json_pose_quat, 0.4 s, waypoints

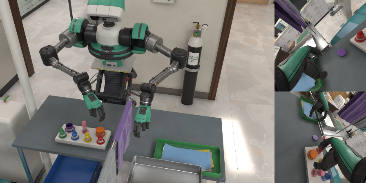R 570 75 139, 1 0 -100, 61 79 0, 56, tips 15 11 124, 23 82 125, 6 82 125, -10 40 66, -22 39 59. L 618 313 127, 1 1 -100, -100 7 -1, 61, tips 15 -9 125, 23 -85 126, 6 -85 126, -10 -40 66, -21 -39 59. Base. Camera 1621 497 1115, -79 -16 -59, -20 98 1
{"right": {"position": [0.570, 0.075, 0.139], "rotation": [0.005, 0.322, 0.947, -0.001], "gripper": 0.056, "thumb": [0.015, 0.011, 0.124], "index": [0.023, 0.082, 0.125], "middle": [0.006, 0.082, 0.125], "ring": [-0.010, 0.040, 0.066], "little": [-0.022, 0.039, 0.059]}, "left": {"position": [0.618, 0.313, 0.127], "rotation": [0.005, -0.680, 0.733, 0.000], "gripper": 0.061, "thumb": [0.015, -0.009, 0.125], "index": [0.023, -0.085, 0.126], "middle": [0.006, -0.085, 0.126], "ring": [-0.010, -0.040, 0.066], "little": [-0.021, -0.039, 0.059]}, "base": [0.000, 0.000, 0.000]}

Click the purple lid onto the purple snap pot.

{"right": {"position": [0.509, -0.076, 0.150], "rotation": [0.001, 0.481, 0.876, 0.002], "thumb": [0.015, 0.012, 0.124], "middle": [0.006, 0.083, 0.125], "ring": [-0.010, 0.041, 0.066], "little": [-0.021, 0.040, 0.058]}, "left": {"position": [0.642, 0.260, 0.103], "rotation": [0.004, -0.564, 0.826, 0.001], "gripper": 0.062, "thumb": [0.015, -0.008, 0.124], "index": [0.023, -0.084, 0.126], "little": [-0.022, -0.039, 0.058]}}
